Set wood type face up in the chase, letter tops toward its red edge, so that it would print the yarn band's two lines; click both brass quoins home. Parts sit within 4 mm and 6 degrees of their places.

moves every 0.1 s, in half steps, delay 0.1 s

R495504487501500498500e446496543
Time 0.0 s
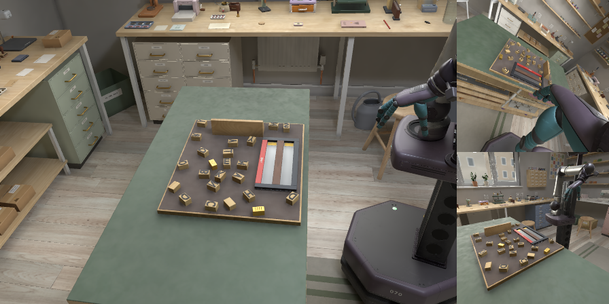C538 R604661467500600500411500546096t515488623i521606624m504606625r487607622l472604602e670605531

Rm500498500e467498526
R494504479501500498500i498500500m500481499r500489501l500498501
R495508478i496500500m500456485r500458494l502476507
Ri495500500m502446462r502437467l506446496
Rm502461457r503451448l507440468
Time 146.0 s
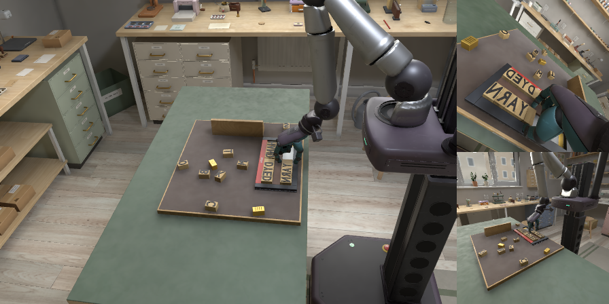C538 R531714504500600501402500517025t515520624i514574625m507545563r490542556l478542551e549578516

R503484499i500502501
R498466499500498500500t500498501i500503501m500499503r500499502l500499501
R480458495504486500500t499500500i500501500m500499507r500497503l500500503
R456464490512470499500t499501500i500499500m500498507r500499506l500499504
R420480481522450500500m500500506r500500504l501497504
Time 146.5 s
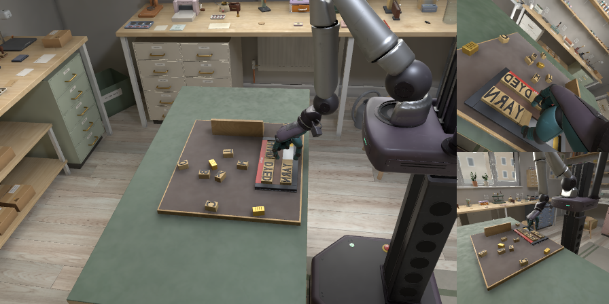C538 R529709503500600502401500513028t516517624i515577626m507544568r490540559l478541553e553572513

R390492475530434501500m500500505r500500503l501498505
R371500468535420506500r500500502
R363502466535414510500r500500502
R364502469535412515500r500500502l500500501
R365502472532412520500r500500502
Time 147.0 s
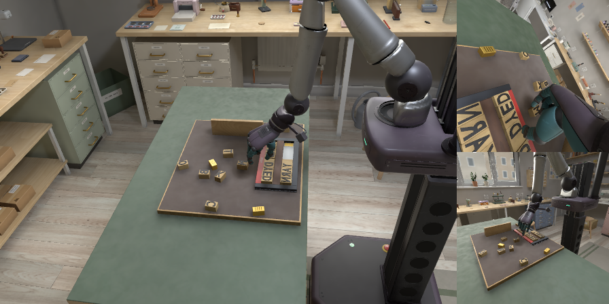C538 R504707498490597523408500460027t515517624i515576626m507543574r490540564l479539559e551571503

R374502476527418522500r500500502
R386504478523426522500
R411506486515442519500
R436508489510456516500
R465512494504476511500
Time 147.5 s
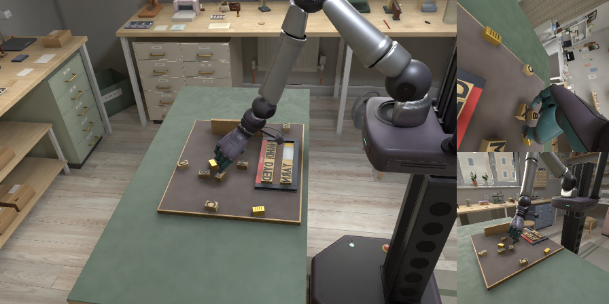C538 R477708493462588527443501418027t515517624i515576626m507543574r490540566l478539559e545579510

R487516496
R498514499
hold
R502504501500500500500
hold
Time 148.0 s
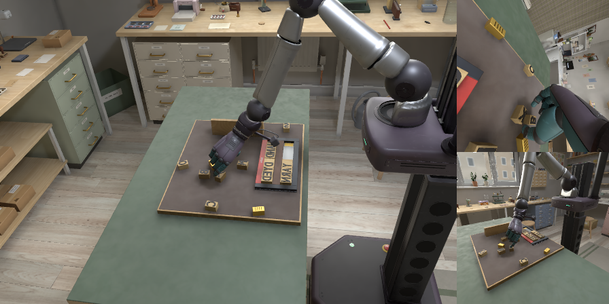C538 R474710493457586525450500414027t515517624i515576626m507543574r490540566l478539559e543584514

hold
R504516500
R504530502
R504536502
R502530501t500505500i500494500
hold
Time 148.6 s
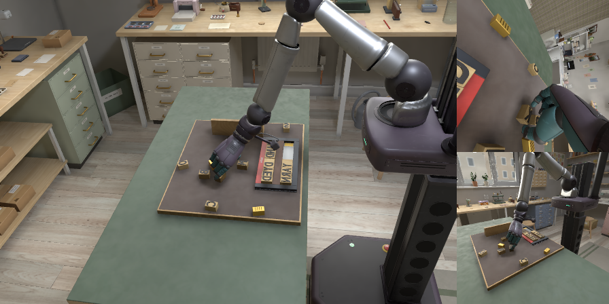C538 R474714493457587525450500414027t515518624i515576626m507543574r490540566l478539559e541587514

R503508499t500505500i500494500
Rt500504500i500494500
Rt500502500i500496499
Rt501507499i501491498m500500499r500500498l501500499
Rt501513497i502487496m500500497r500500497l501500497
Rt501515496i502486496r500500497
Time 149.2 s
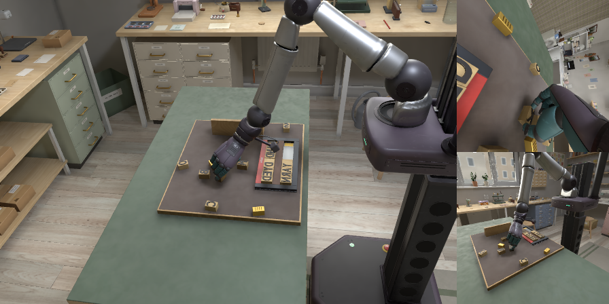C538 R474715493457587525450500414019t515522625i515569626m507543574r490540566l479539559e540588513

Rt501516496i502485496m500500497r500500497l501500497
Rm500500497r500500497
R502496501t501515497m500500497r500500497l501501498
R502476501m500500497r500500497l500500498
R506454501500502500500
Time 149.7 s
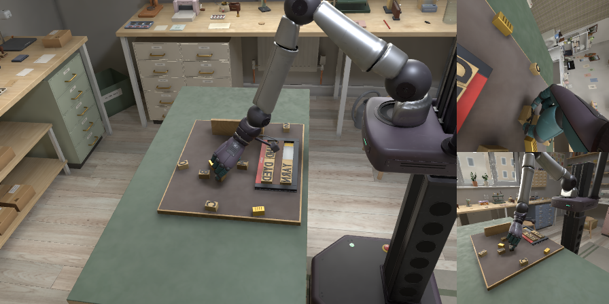C538 R474715493457587525450500414018t515523624i515568625m507543568r490540560l479540554e540588514

R524446505501514498500m500500497r500501497l500501498
R548454510503528499500
R580474519504548495500m500500497
R602488528504562495500
R620498536505576494500m500501498r499501499l500501499
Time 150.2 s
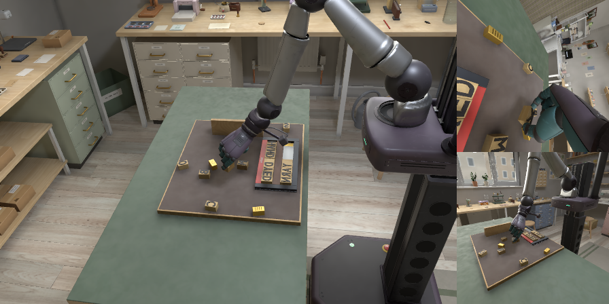C538 R483706495464587534434502425018t515523624i515568625m507543564r490541557l479541552e545577506

R634500545508584493500
R641500549507588490500
R643500550507590490500m500501500r500502499
R636500546504586491500
R627502542503580490500
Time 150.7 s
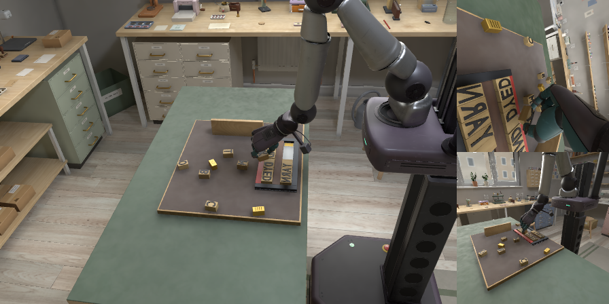C538 R513706505496587550403509477019t515523624i515568625m507545563r490543556l478542551e547571482

R603506535502564492500
R578512527501548494500
R547522518501528494500
R524530510502514496500
R509526504
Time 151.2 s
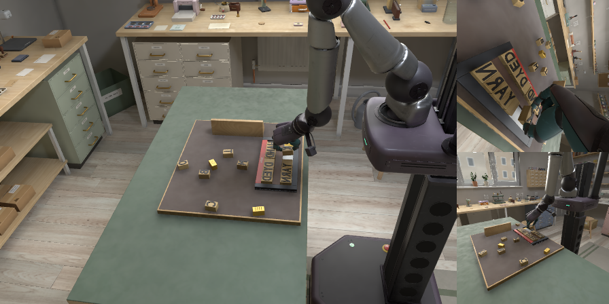C538 R532707511520586547402514516019t515523624i515568625m507545563r490543556l478542551e547571473

R504518502
R502508501
hold
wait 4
R501504503
hold
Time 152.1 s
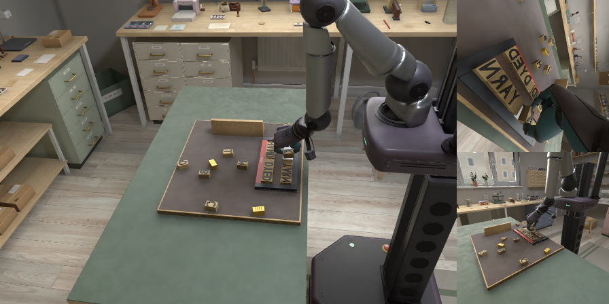C538 R532710511521585548403514517019t515523624i515568625m507545563r490543556l478542551e543575472

hold
hold
R500502500499500502500
R497504496499502502500
R498508495
R498510495
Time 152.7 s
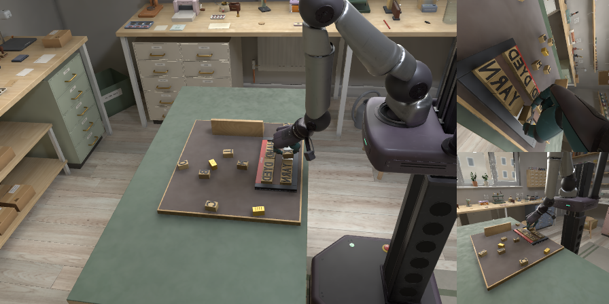C538 R532711511521586547403514518019t515523624i515568625m507545563r490543556l478542551e543575472

R497508496t502516497
R496508498
R499508497501500507500
R504512497502500514500
R508514497503500521500
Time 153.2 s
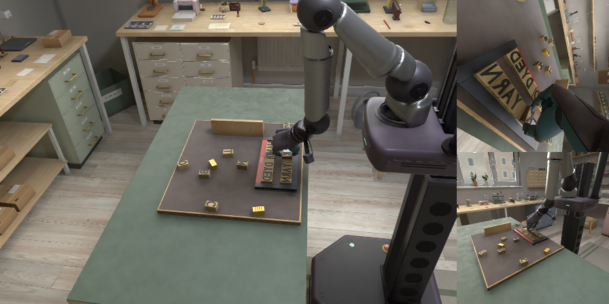C538 R531712510519586547402512518019t515522625i515568625m507545563r490543556l478542551e542577471

R509514495503500521500
R508510497503500517500
hold
hold
hold
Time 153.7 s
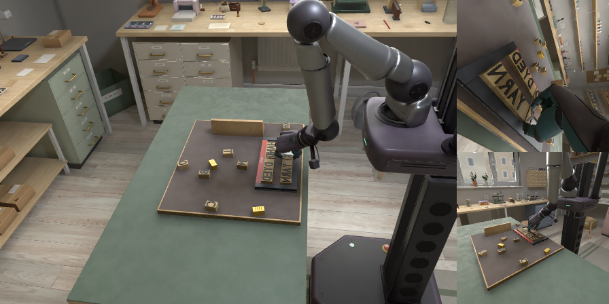C538 R532714509509587549402500518019t515522625i515568625m507545563r490543556l478542551e536584472

hold
Rt501508499i501493499
Rt500499500i500499500
Rt500498500i500502500
Rt500496500i500504500
hold
